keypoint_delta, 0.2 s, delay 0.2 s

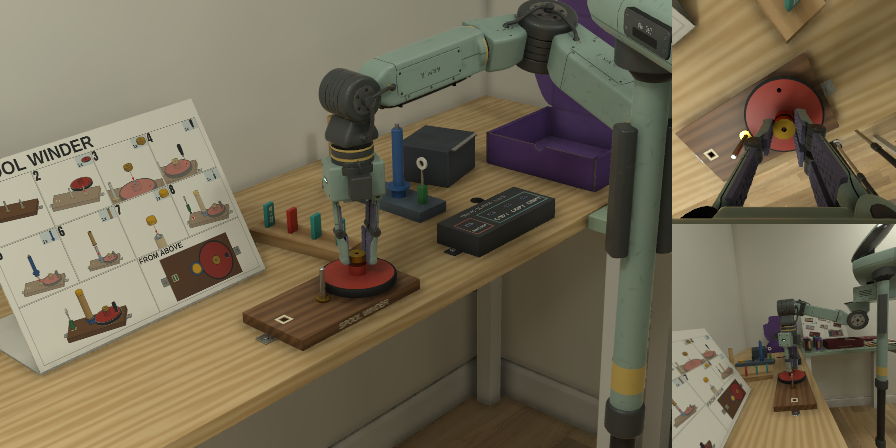R -5 723 1543, 0 100 0, 97 0 25, 26. Base. Camera 796, -2 40 92, 100 5 0

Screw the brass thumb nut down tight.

R500500501508500517496499483
